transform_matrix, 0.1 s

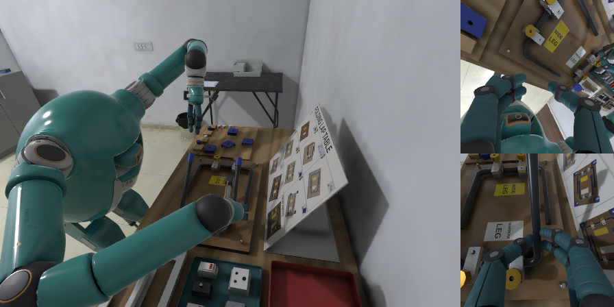R 548 -142 66, 2 70 -71, 100 -2 0, 7, tips 0 -13 145, 12 11 146, -12 11 146. L 369 109 187, 0 -36 -93, 53 -79 30, 34, tips 0 26 146, 12 -25 147, -12 -25 146. Base. Camera 647 -591 563, -18 82 -55, 98 19 -4
right matrix: 0.011 1.000 0.015 0.548 0.710 -0.019 0.704 -0.142 0.704 0.003 -0.710 0.066; gripper: 0.007; thumb: 0.000 -0.013 0.145; index: 0.012 0.011 0.146; middle: -0.012 0.011 0.146
left matrix: 0.850 0.527 0.001 0.369 0.493 -0.794 -0.357 0.109 -0.188 0.304 -0.934 0.187; gripper: 0.034; thumb: 0.000 0.026 0.146; index: 0.012 -0.025 0.147; middle: -0.012 -0.025 0.146
base: 0.000 0.000 0.000

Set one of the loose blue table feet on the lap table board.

right matrix: 0.010 1.000 0.015 0.547 0.808 -0.017 0.589 -0.137 0.589 0.006 -0.808 0.062; gripper: 0.000; thumb: 0.000 0.008 0.134; index: 0.012 -0.005 0.138; middle: -0.012 -0.006 0.137
left matrix: 0.742 0.670 0.003 0.360 0.641 -0.709 -0.295 0.159 -0.196 0.221 -0.955 0.173; thumb: 0.000 0.025 0.146; index: 0.012 -0.025 0.146
